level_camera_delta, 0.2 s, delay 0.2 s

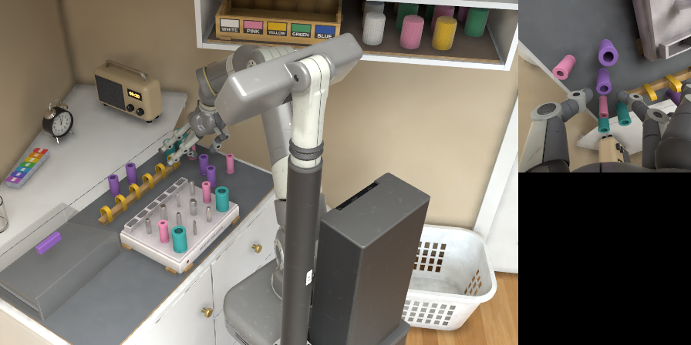R -160 1084 1470, -15 98 15, -88 -6 -47, 41, tips 0 -33 176, 30 125 157, 0 31 178, -30 124 158. Base. Camera 1986, 1 62 78, 100 -1 0

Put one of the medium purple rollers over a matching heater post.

R499509501500500500495t500504500i500500500m500496500r500501499 B500500500
